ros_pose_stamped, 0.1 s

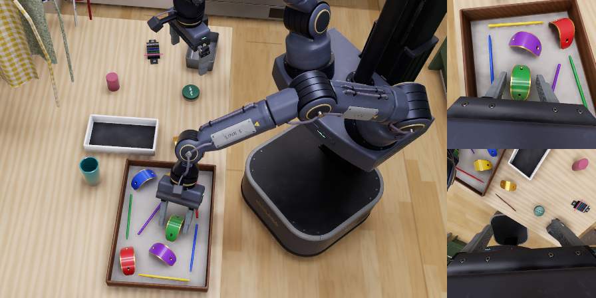R 492 -195 303, 0 0 -100, 0 -100 0, 110. L 714 64 36, 46 35 -82, 60 -80 0, 55. Camera 991 521 1270, -36 -39 -85, -80 59 6
right_pose: {position: {x: 0.4919, y: -0.1947, z: 0.3025}, orientation: {x: -1.000, y: 0.000, z: 0.001, w: 0.000}}
right_gripper: {position: 0.1100}
left_pose: {position: {x: 0.7143, y: 0.0638, z: 0.0356}, orientation: {x: -0.905, y: -0.302, z: -0.285, w: 0.096}}
left_gripper: {position: 0.0546}

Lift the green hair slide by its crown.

right_pose: {position: {x: 0.4921, y: -0.1948, z: 0.3024}, orientation: {x: -1.000, y: 0.000, z: 0.001, w: 0.000}}
left_pose: {position: {x: 0.7142, y: 0.0638, z: 0.0351}, orientation: {x: -0.905, y: -0.302, z: -0.285, w: 0.096}}
left_gripper: {position: 0.0146}
